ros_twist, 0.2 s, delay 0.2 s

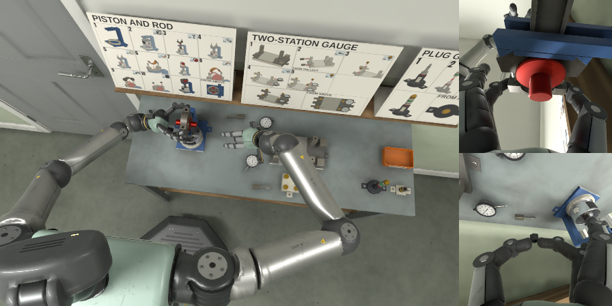R 562 -282 173, 41 35 -84, -47 87 13, 7, tips 0 -14 129, 23 84 142, 0 10 131, -23 84 142. L 568 -51 226, -2 -90 43, 100 -2 0, 79, tips 0 52 145, 23 -77 145, 0 -45 146, -23 -78 145. Base. Camera 160 -266 1307, 27 3 -96, 11 -99 0

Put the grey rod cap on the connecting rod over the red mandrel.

right_twist: {linear: {x: 0.000, y: 0.000, z: 0.000}, angular: {x: 0.00, y: 0.00, z: 0.00}}
right_gripper: {position: 0.000}
right_thumb: {thumb_x: 0.000, thumb_y: 0.000, thumb_z: 0.000}
right_index: {index_x: 0.000, index_y: 0.000, index_z: 0.000}
right_middle: {middle_x: 0.000, middle_y: 0.000, middle_z: 0.000}
right_ring: {ring_x: 0.000, ring_y: 0.000, ring_z: 0.000}
left_twist: {linear: {x: 0.000, y: -0.002, z: -0.033}, angular: {x: 0.01, y: -0.04, z: 0.00}}
left_gripper: {position: 0.064}
left_thumb: {thumb_x: 0.000, thumb_y: 0.000, thumb_z: 0.000}
left_index: {index_x: 0.000, index_y: 0.000, index_z: 0.000}
left_middle: {middle_x: 0.000, middle_y: 0.000, middle_z: 0.000}
left_ring: {ring_x: 0.000, ring_y: 0.000, ring_z: 0.000}
cmd_vel: {linear: {x: 0.000, y: 0.000}, angular: {z: 0.00}}
